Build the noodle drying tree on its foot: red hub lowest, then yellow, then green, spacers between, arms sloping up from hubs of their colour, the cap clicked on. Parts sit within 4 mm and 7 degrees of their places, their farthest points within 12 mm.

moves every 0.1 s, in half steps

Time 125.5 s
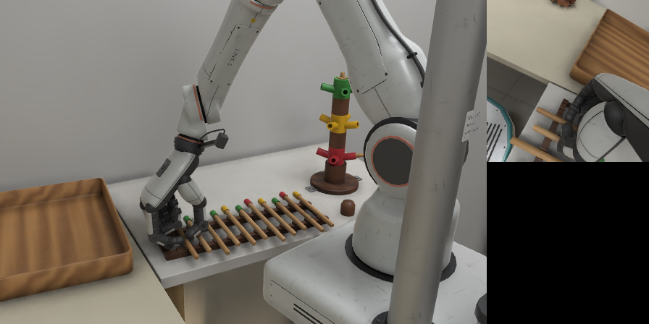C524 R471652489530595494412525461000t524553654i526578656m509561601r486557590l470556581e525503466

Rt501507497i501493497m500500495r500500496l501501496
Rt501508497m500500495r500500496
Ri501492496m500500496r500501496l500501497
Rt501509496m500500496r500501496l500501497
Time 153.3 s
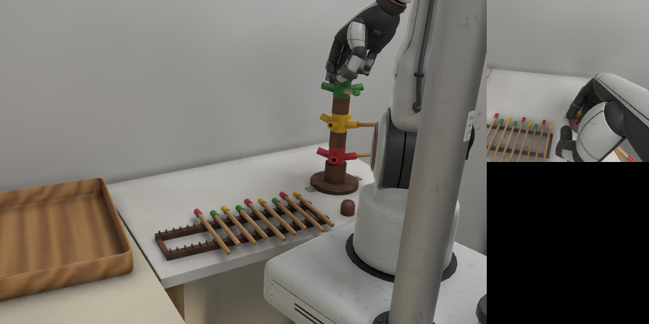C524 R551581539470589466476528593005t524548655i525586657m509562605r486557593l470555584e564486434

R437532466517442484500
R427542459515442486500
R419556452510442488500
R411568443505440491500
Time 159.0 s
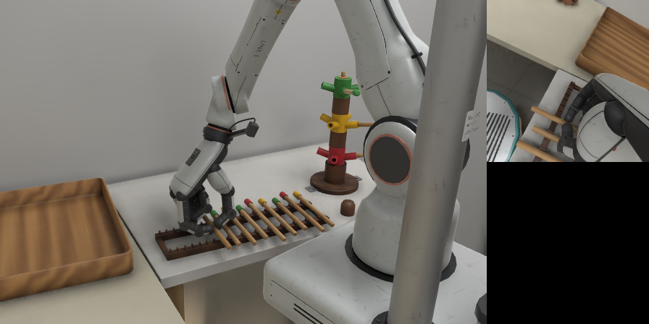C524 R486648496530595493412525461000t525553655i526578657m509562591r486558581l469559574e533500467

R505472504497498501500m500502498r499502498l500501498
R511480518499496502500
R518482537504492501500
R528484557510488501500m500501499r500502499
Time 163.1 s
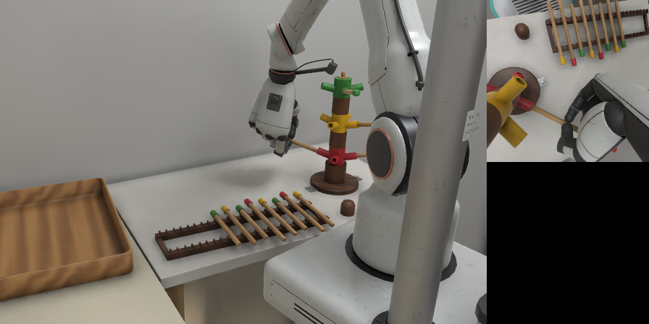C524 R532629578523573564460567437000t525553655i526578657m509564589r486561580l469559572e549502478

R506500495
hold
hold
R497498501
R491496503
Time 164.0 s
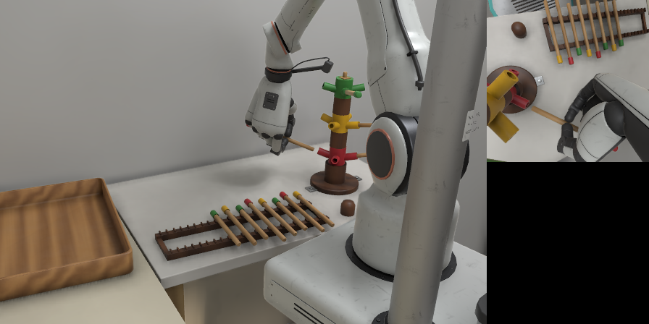C524 R530628579523574564460567437000t524553655i526577657m509564589r486561580l469559572e548502479

hold
R506498495503500499500
R509498492503500497500
R509498490503502497500
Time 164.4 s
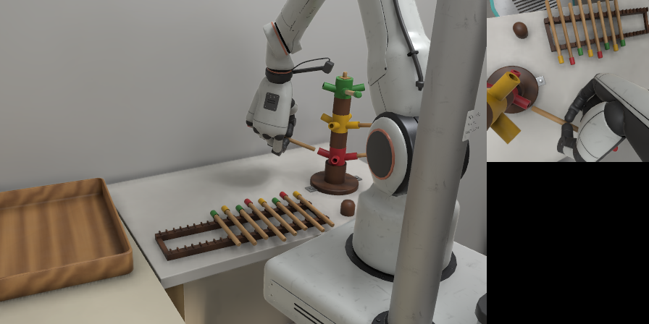C524 R531628578524572565461568438000t524553655i526577657m509564589r486561580l469559572e548502478

R508500494
R508500496
R508500496
R508500496
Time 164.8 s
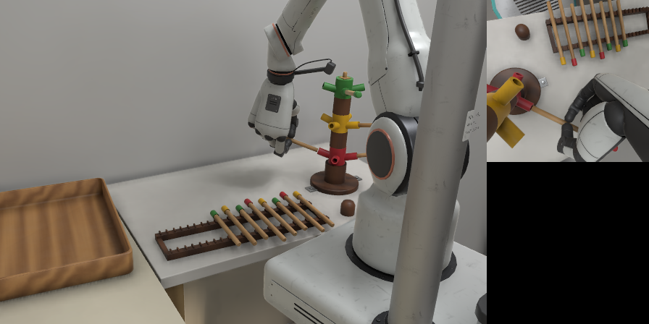C524 R532628578525572565461569439000t524553655i526577657m509564589r486561580l469559572e549501477

R509500497
R508500496
hold
hold
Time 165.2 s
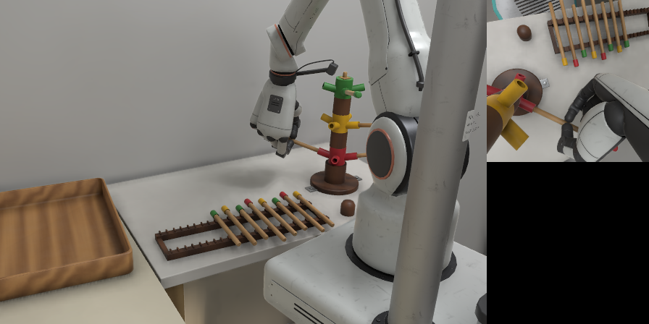C524 R533629577525572565461569439000t524553655i526578657m509564589r486561580l469559572e549501477

hold
R510500495
R519502493
R526504491
R526504491501502503500
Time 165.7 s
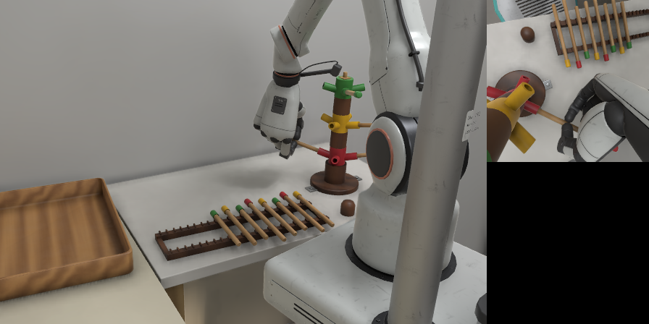C524 R536629577525572565461569439000t524553655i526578657m509564589r486561580l469559572e550500476

R523504493
R521504492
R514502494
hold
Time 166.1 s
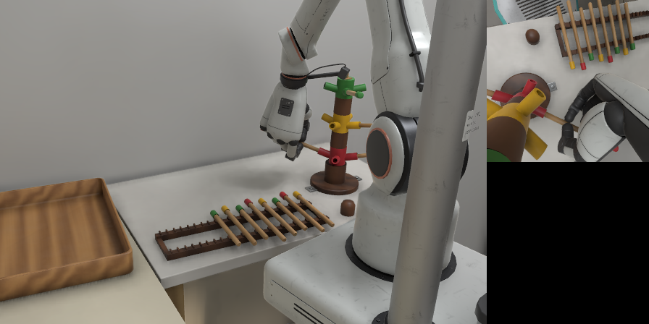C524 R539630576525572565460569440000t523553655i526578657m509564589r486561580l469559572e552500476

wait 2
R507502498t503508497i502492496
Rt501503499i501497498
Rt500499500i500501500
hold
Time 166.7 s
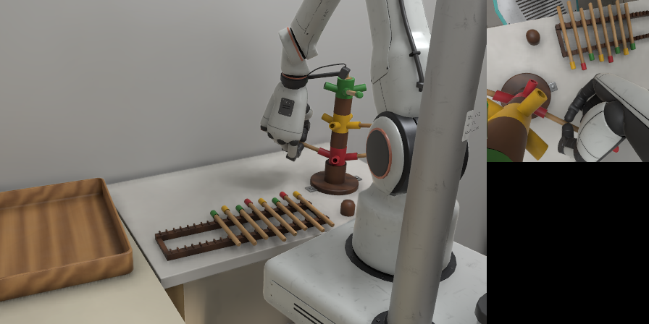C524 R540630576525572565460569440000t523553655i526578657m509564589r486561580l469559572e552500476

Rt500498500i499502500
Rt500497500i499503500
Rt500495500i499505500m500500501r500500501l500500501
Rt501496500i500506500m500498507r500500504l500499502
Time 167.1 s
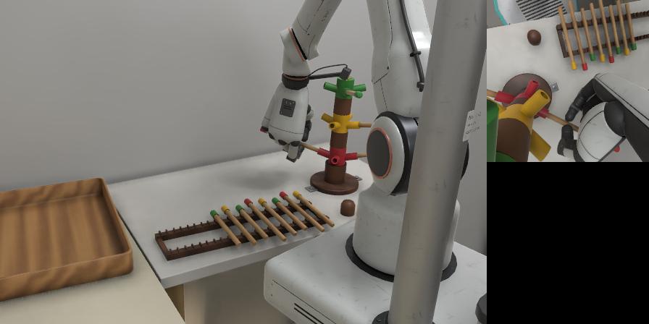C524 R540631576525572565460569440002t523550655i526582657m509564589r486561580l469559572e552500476

Rt501498500m500499508r500497508l501497507
Ri500502500m499500508r500498505l501498505
Rm499500508r500497508l501498507
Rm500500503r500498506l501499506
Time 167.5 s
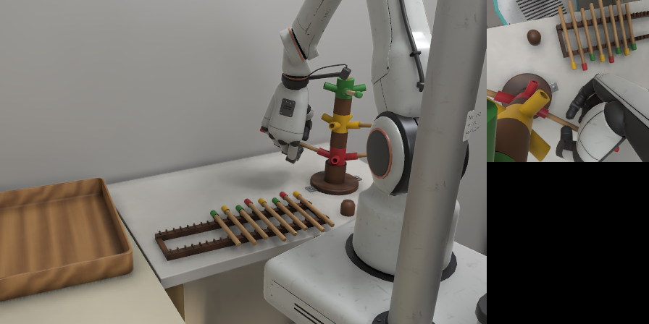C524 R540631576525572565460569440005t524548655i525586657m509563600r486559588l469556579e552500476

Rm500500503r500498505
Rm500500503r500500503
R499498497m500500503l500500501
R495488490m500500502
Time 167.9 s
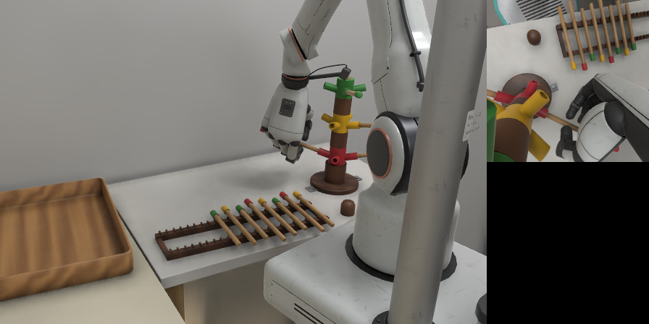C524 R540631576525572565460569440005t524548655i525586657m509563604r486557593l470556584e552500476

R489476482m500499502
R486470479502504501500
R486472479501508503500
R484478476499512504500
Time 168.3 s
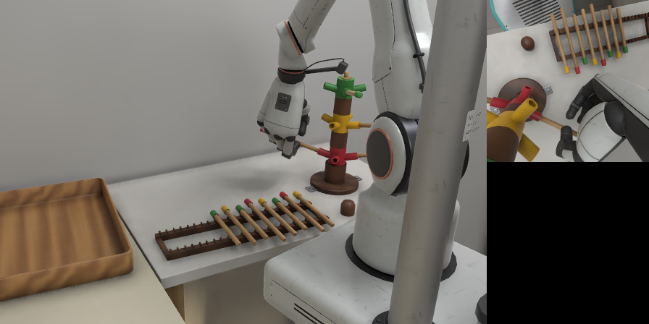C524 R537625572526571565458569441005t524548655i525586657m509562605r486557594l470556584e552497471

R480484469498518506500
R467494452493522508500
R456504432486524510500
R448512417481524513500
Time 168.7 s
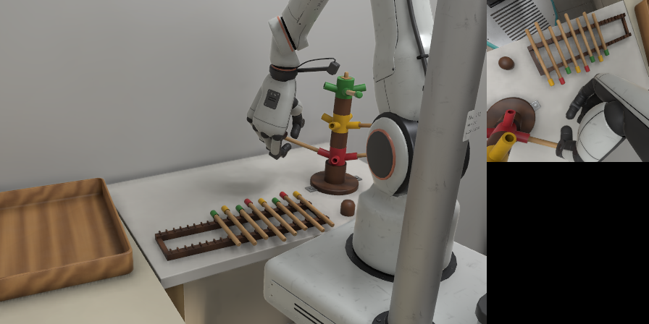C524 R530624561532576556445563445005t524548655i525586657m509562605r486557594l470556584e551495466

R444516411479522514500
R442518409477520512500
R444518411476520511500
R446518412476520511500
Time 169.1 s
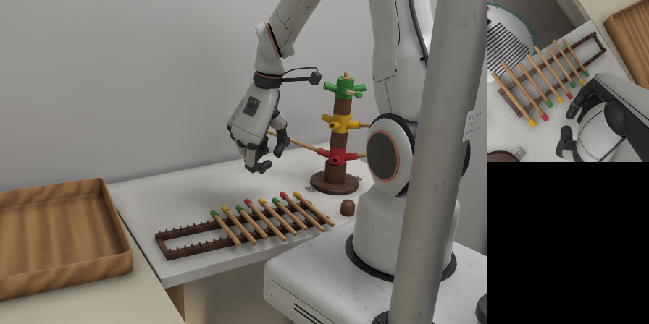C524 R518629541532587538431549447005t524548655i525586657m509562605r486557594l470556584e549494463

R446518410474520511500
R446518412474520511500
R446520412474520509500
R446518412475520507500
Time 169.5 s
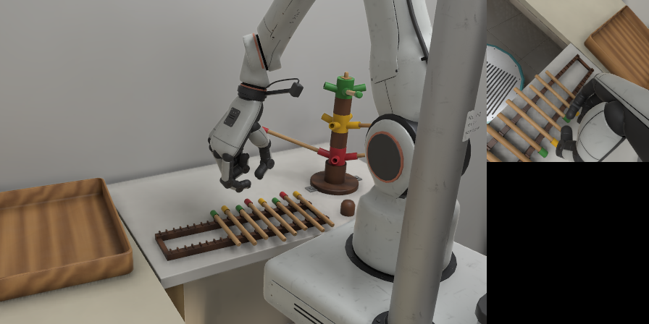C524 R506633520531594517421535450005t524548655i525586657m509562605r486557594l470556584e545494462

R449516415477518507500
R456516426479516506500
R463514438482516505500
R472514454487514502500
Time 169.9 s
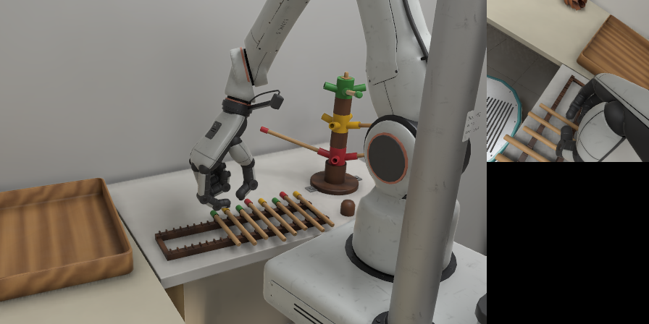C524 R495637503529596499414526456005t524548655i525586657m509562605r486557594l470556584e542495462

R482516469492512500500
R492520485496508499500
R497528495499504497500
R500530500500502500500
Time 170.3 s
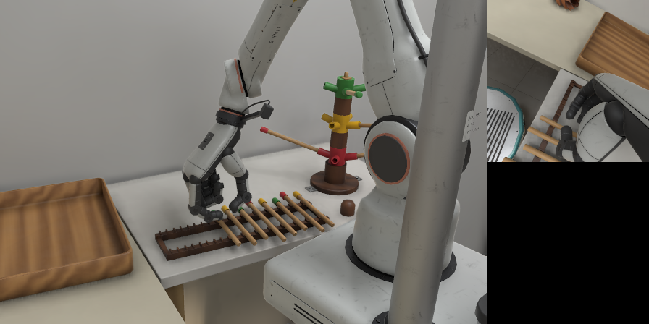C524 R492642499531595493412526461005t524548655i525586657m509562605r486557594l470556584e539497464

R502526501
R503514499
R503504499
hold
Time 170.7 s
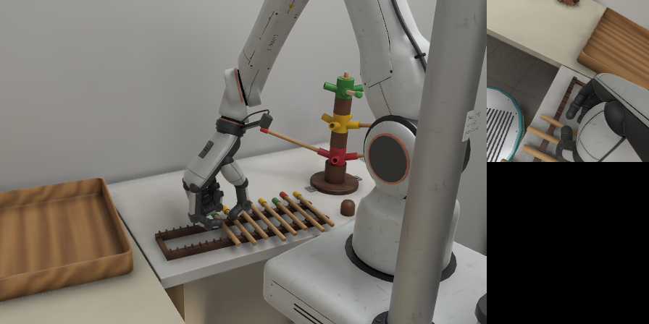C524 R492646499531595493412526461005t524548655i525586657m509562605r486557594l470556584e538498467

hold
R504508501502500501500
R505518504
R504522501
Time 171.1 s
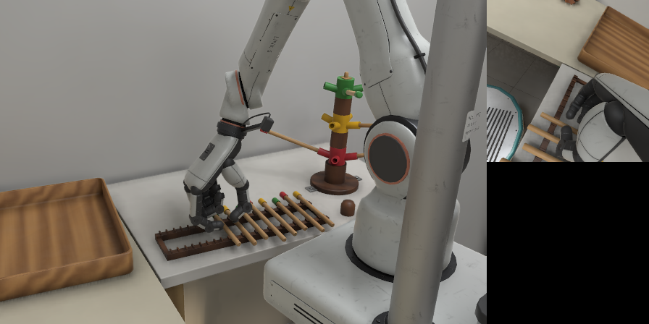C524 R493648499531595494411526461005t524548655i525586657m509562605r486557594l470556584e537499468

R502520501
R501516498
R501514498
hold
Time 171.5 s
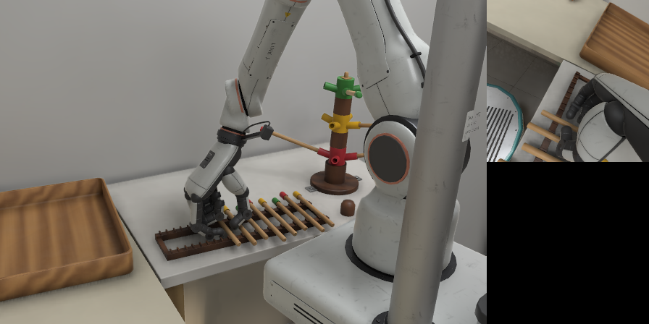C524 R493652499531595494412526461005t524548655i525586657m509562605r486557594l470556584e535501470

R502500501
hold
hold
Rt500503500i500497500
Rt500505500i500494500
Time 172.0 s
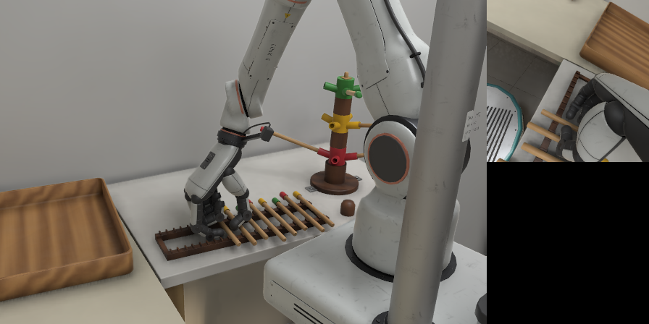C524 R493652499530595494411526461003t524549655i525585657m509562605r486557594l470556584e535501470

hold
Rt501504500i501494499
Ri501494499
Rt500503500i501494500
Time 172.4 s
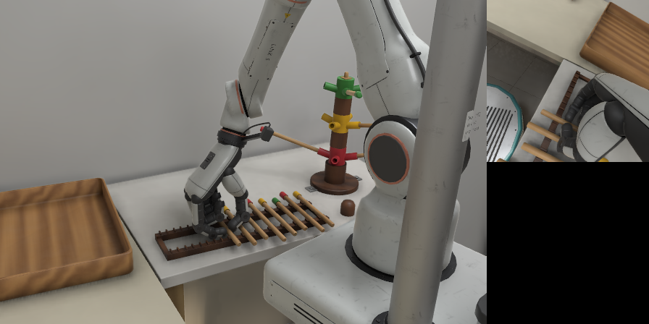C524 R493652499530595494411526461000t524553655i526578657m509562605r486557594l470556584e535501470

Rt500501499i500498499
Rt500502497i500498497m500500497r500500497l501500498
Rm500500496r500500496l501501496
Rt501505498i501495498m500500495r500500496
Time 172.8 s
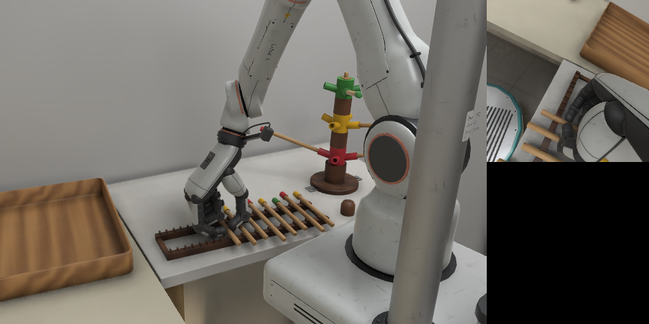C524 R493652499530595494411526461000t524553654i526578656m509562602r486557590l470556581e535501470

Rm500500496r500501496l500501497
Rt501506499i501494499m500500496r500501496l500501497
R503496499t501507498i501494498m500500496l500501497
R503484499t501507497i501493497m500500496r499501497l500501497
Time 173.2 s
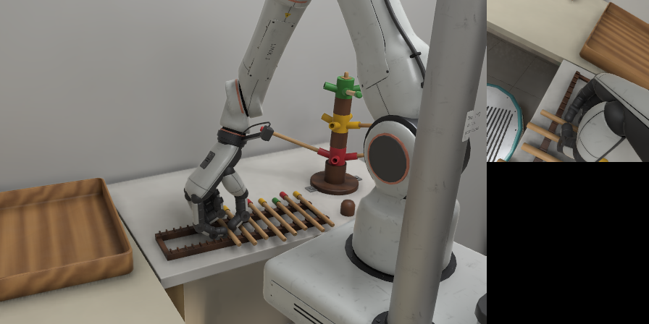C524 R493652499531595494412526461000t525553655i526578657m509562597r486558586l470558578e535501470

R502466501t501508496i501493496m500501496r499501497l500501497
R507450504499502504500
R516438509498504506500t501509495i502491495m500501497r500501497l501500498
R535428523499508504500
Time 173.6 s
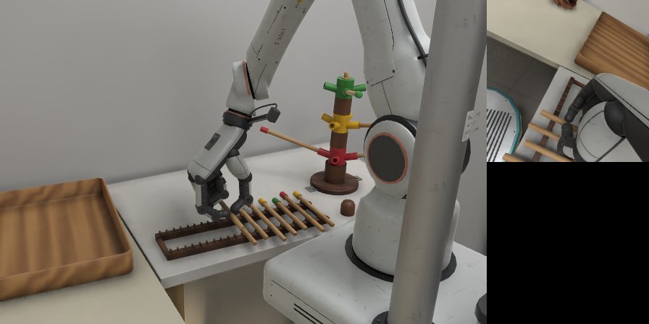C524 R495640501527596493410523463000t524553655i526577657m509563593r486559583l469558575e541496465

R553418539501512503500t501510495m500501497r500501497l500501498
R569412553503514499500
R577412557504516495500m500501498r500502498l500501498
R580412560507518492500
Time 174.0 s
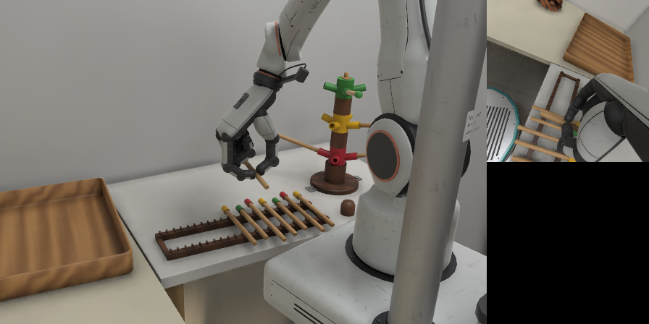C524 R510621512526596493406524474000t524554655i527578657m509564590r486561580l469560573e552490455

R582414561507518490500
R583414563507520490500
R585414564507522490500
R585416564510522488500
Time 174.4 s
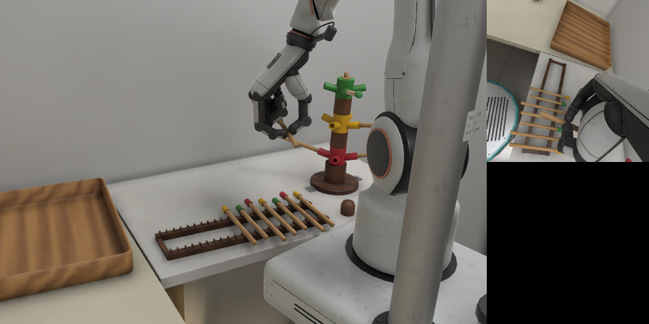C524 R528603525530595495405529491000t524554655i527578657m509564590r486561580l469560572e559488447

R585418564509524490500
R587418565507526490500
R587420563507528490500
R588426561505534491500
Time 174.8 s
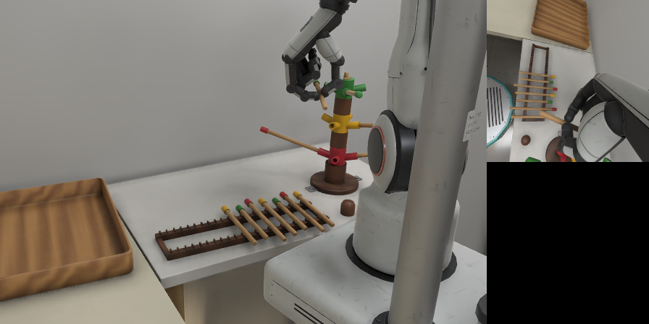C524 R547585539533594494407534512000t524554655i527578657m509564590r486561580l469560572e562487445

R590432559502542492500
R585448556496548492500
R577462549492550493500
R572476545487552494500
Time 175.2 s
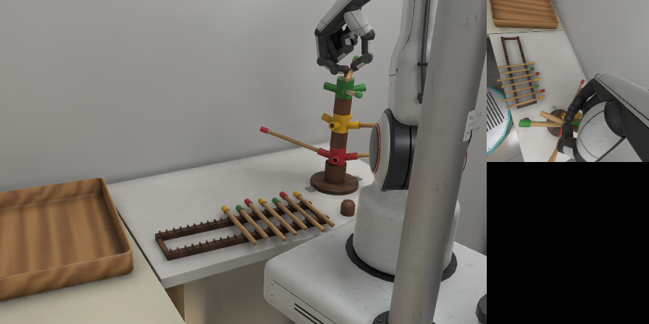C524 R564575549531592478418538543000t524554655i527578657m509564590r486561580l469560572e564489451

R567484540487552494500
R563494538486552491500
R558500535482550490500
R555512532481548488500
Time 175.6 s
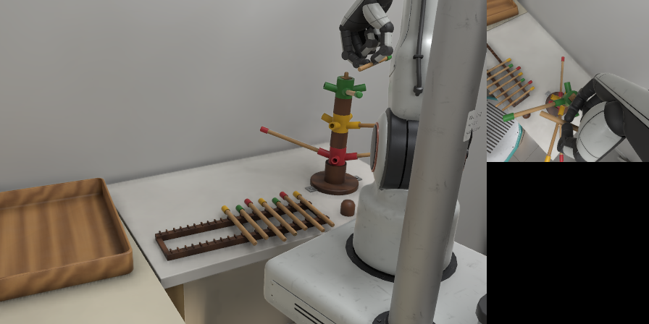C524 R578573556522587455442549565000t524554655i527578657m509564590r486561580l469560572e568493464

R553520531479546485500
R554528529478546483500
R550534528476546482500
R545534522477544480500
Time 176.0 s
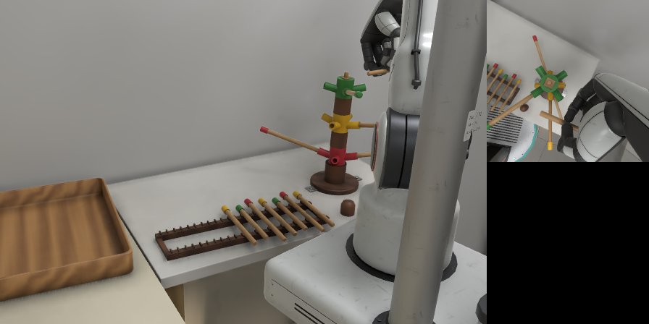C524 R588579562511575435473566571000t524554655i527578657m509564590r486561580l469560572e573502479

R542530521477542478500
R535524515479542479500
R528520511481540480500
R524512505483536480500
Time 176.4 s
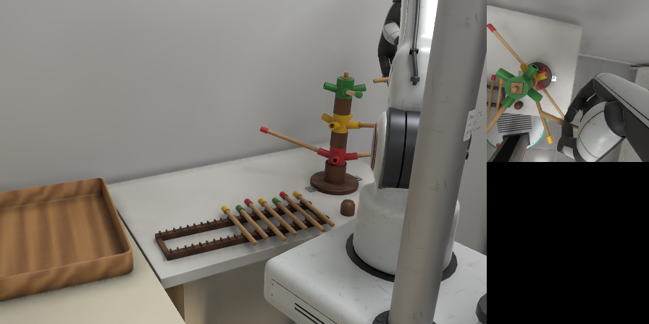C524 R595584565498563422506578563000t524554655i527578657m509564590r486561580l469560572e577512491

R514508502486530483500
R502504501491522489500
R494502500494514492500
R486504498497506495500
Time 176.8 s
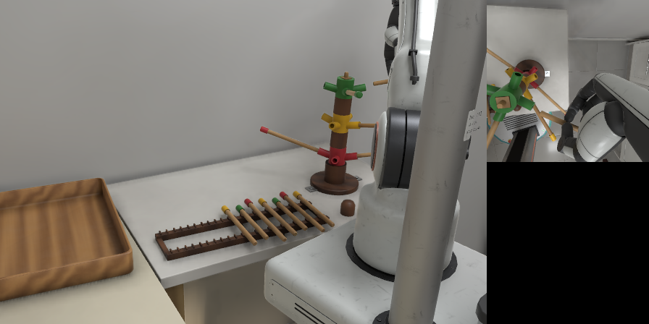C524 R595585565490559420522580556000t524554655i527578657m509564590r486561580l469560572e577518496

R480504498
R484502497
hold
hold
hold
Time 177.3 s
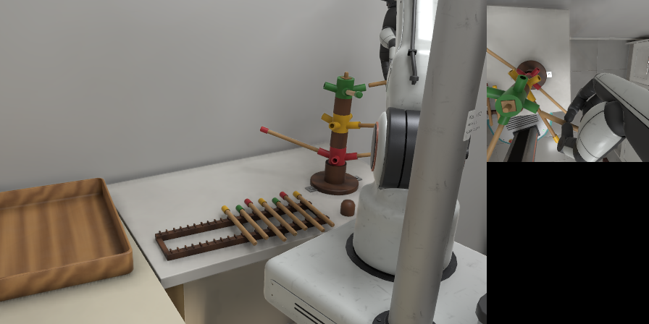C524 R593586565490558419522580556000t524554655i527578657m509564590r486561580l469560572e576517496

hold
hold
R497496495
hold
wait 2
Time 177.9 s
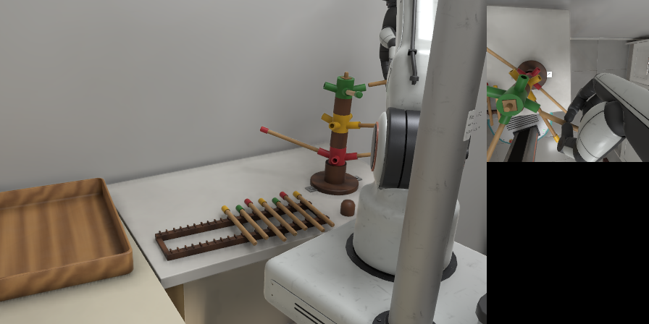C524 R592585565490558419522580556000t524554655i527578657m509564590r486561580l469560572e576517496

R499500497499502497500
R498500499499504496500t502510496m500500499r499500499
R498500499499504496500
R499500497499504496500
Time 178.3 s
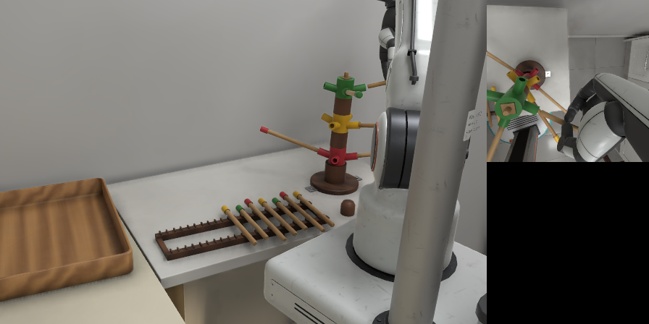C524 R592586565490558419526580554000t525554655i527578657m509564589r485561579l469560572e576518496

R497502497
R495500496
R492500498
R492498498
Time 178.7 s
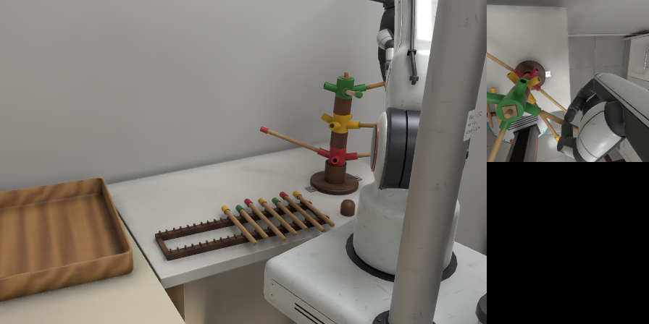C524 R591586565490558419527580554000t525554655i527578657m509564589r485561579l469560572e575518496

R490500497
R490500497
hold
hold
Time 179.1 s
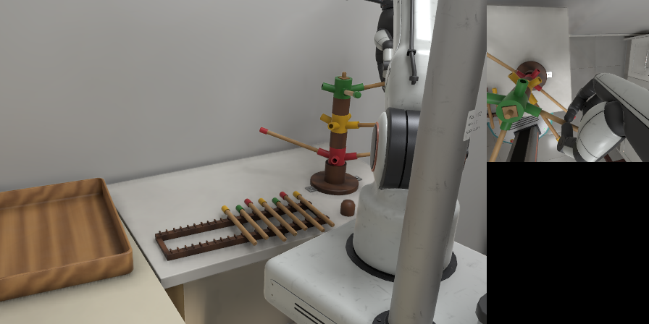C524 R590587565490558419527580554000t525554655i527578657m509564589r485561579l469560572e574517496

hold
R506496495
R514494496
R516492496
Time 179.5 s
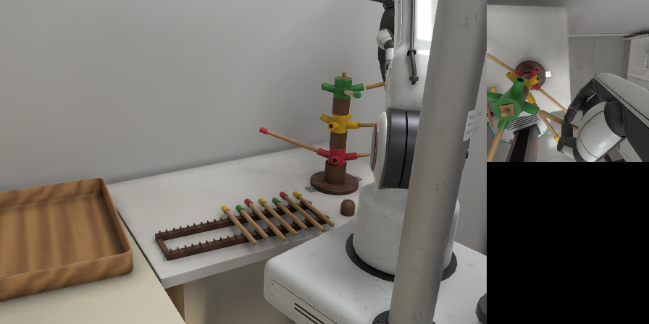C524 R592586565490558419527580554000t525554655i527578657m509564589r485561579l469560572e575517496

R514494496
hold
R503498497
hold
hold
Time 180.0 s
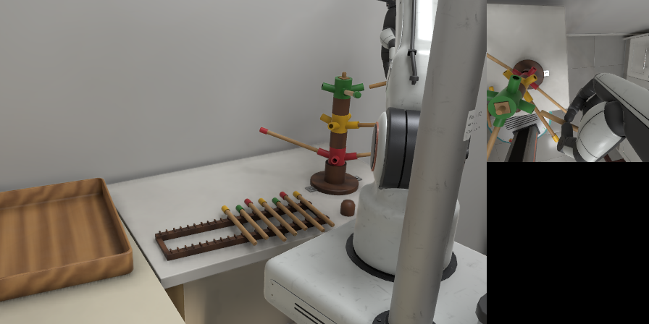C524 R593586565490558419527580554000t525554655i527578657m509564589r485561579l469560572e576518496

R494498498500498500500
R490496499
R487496500500496500500
R487496500
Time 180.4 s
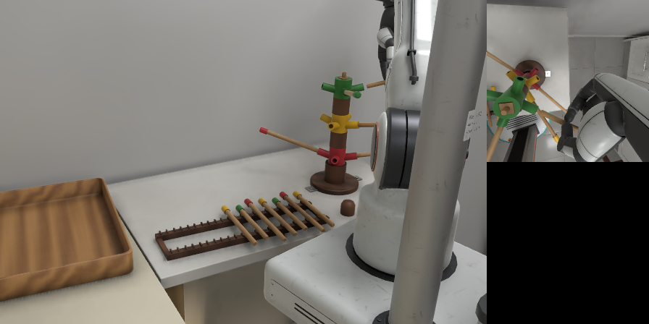C524 R591585566491558419525580554000t525554655i527578657m509564589r485561579l469560572e575518497

R490498499502498501500
R492498498
R493498496
R492500498
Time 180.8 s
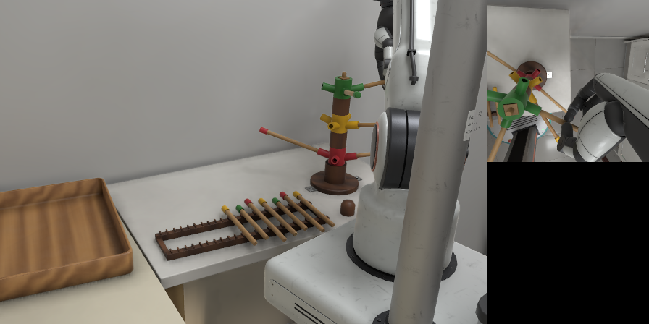C524 R590586566492558419525580555000t525554655i527578657m509564589r485561579l469560572e574517496

R490500497
R490500497
hold
hold
hold
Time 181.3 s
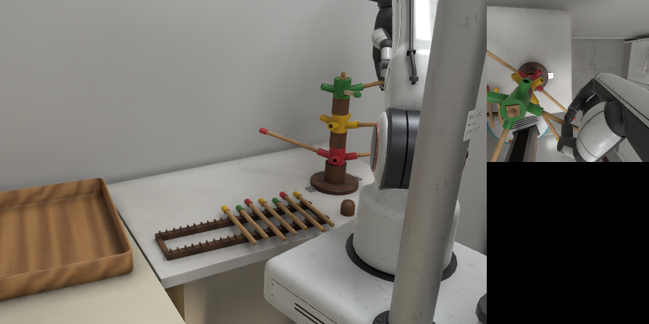C524 R588586566492558419525580555000t525554655i527578657m509564589r485561579l469560572e574517496

R490498499499500497500
R482500499
R475502499499500496500
R475502499499500496500
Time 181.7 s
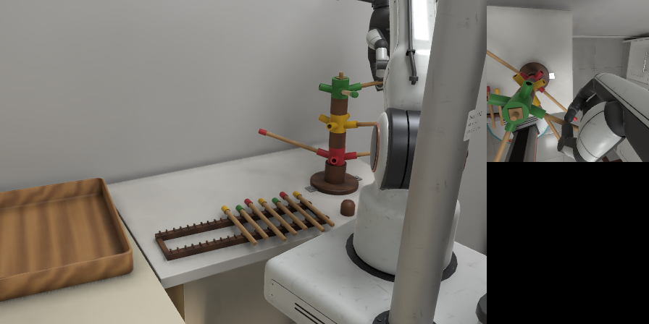C524 R585586566493558419527579554000t524554655i527578658m509564589r485561579l469560572e572517496

R475502501497498497500
R475502501497498497500
R477502499499500497500
R480502498499500497500t503509495
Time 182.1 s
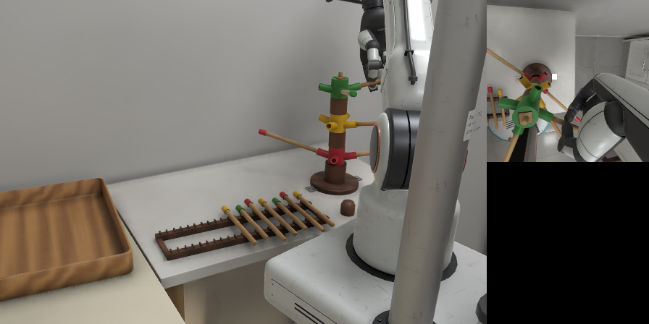C524 R581587566495557418528580553000t524554655i527578658m509564589r485561579l469560572e570518497

R486502498
hold
hold
Rt502505498i501495498
Rt500500501i500500501
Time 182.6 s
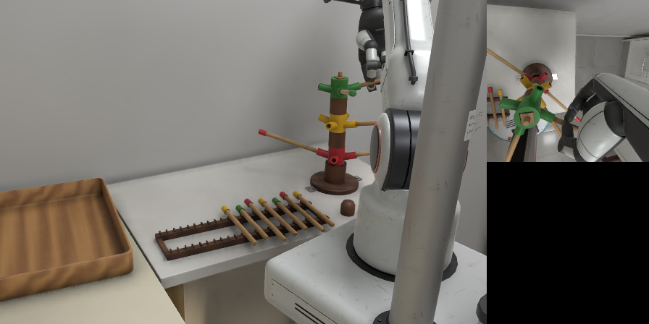C524 R580587567495557418529580553000t524554655i527578658m509564589r485561579l469560572e569518498

Rt500499500i500501500
R495500496t500498500i500502500
Rt500497499i499503499
Rt500497500i499503500
